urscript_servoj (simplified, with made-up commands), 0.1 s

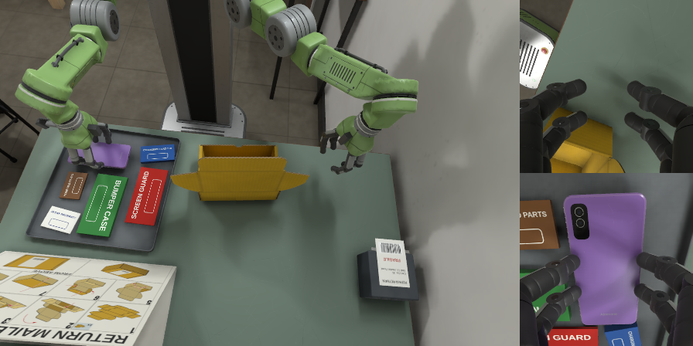R joints -3 -27 82 56 58 -143 -120, 461 -175 43, 0 1 -100, -100 1 0, 54, tips 18 -33 146, 18 37 146, -18 38 147, -18 -35 146. L joints 41 1 89 19 126 150 -69, 442 473 123, 2 -14 -99, 86 51 -6, 39, tips 18 28 147, 18 -28 147, -18 -28 147, -18 28 146. Torso joints 672. Base. Camera 825 229 808, -41 6 -91, -7 99 10
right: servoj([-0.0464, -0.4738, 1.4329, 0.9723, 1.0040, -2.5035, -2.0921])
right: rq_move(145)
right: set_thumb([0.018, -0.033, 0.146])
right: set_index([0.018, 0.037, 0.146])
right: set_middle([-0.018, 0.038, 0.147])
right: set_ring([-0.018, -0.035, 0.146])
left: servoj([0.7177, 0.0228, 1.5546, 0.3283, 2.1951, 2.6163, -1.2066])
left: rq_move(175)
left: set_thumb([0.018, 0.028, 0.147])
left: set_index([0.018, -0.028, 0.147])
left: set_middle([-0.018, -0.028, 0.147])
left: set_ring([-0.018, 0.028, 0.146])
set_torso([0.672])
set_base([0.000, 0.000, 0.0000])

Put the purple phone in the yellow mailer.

right: servoj([-0.0456, -0.4768, 1.4740, 0.9479, 1.0299, -2.5358, -2.0677])
right: rq_move(175)
right: set_thumb([0.018, -0.022, 0.143])
right: set_index([0.018, 0.018, 0.142])
right: set_middle([-0.018, 0.018, 0.143])
right: set_ring([-0.018, -0.014, 0.141])
left: servoj([0.7175, 0.0233, 1.5532, 0.3291, 2.1957, 2.6155, -1.2059])
left: rq_move(174)
set_base([0.000, 0.000, -0.0002])
